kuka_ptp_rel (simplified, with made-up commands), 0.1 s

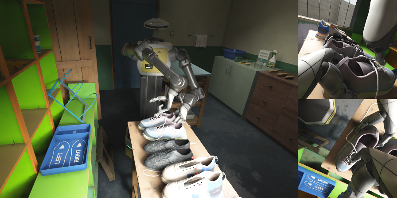R joints 106 6 -123 46 -67 85 138, 649 -30 352, 9 -94 -34, 4 35 -94, 61, tips 10 0 134, 16 107 134, 7 47 80, -11 43 71. L joints 20 28 -30 109 35 -48 64, 647 84 240, 6 -77 -63, -100 -7 -2, 66, tips 11 -6 134, 27 -88 135, 8 -89 135, -10 -91 131. Torso joints 684. Base. Camera 1611 -124 869, -90 6 -43, 4 100 5

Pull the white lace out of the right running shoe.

R: PTP_REL {A1 -0.31, A2 0.21, A3 1.37, A4 -0.10, A5 -1.93, A6 1.19, A7 0.20}
R: GRIP(46.4)
R: SET_index({index_x 0.9, index_y -0.5, index_z -0.1})
L: PTP_REL {A1 0.02, A2 0.00, A3 0.01, A4 0.06, A5 -0.02, A6 -0.08, A7 0.05}
L: GRIP(51.1)
